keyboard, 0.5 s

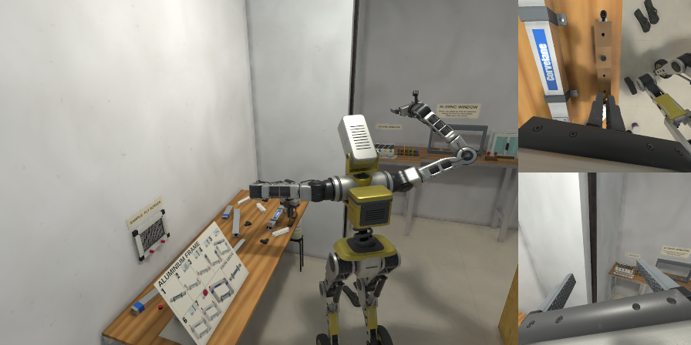R 782 382 1741, -3 7 100, 96 -26 5, 110. L 127 991 1646, 0 100 0, 81 0 -59, 8. Base. Camera 1061, -2 39 92, 100 6 0

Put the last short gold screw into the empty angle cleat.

L> a66 r12 s13 q8 x8
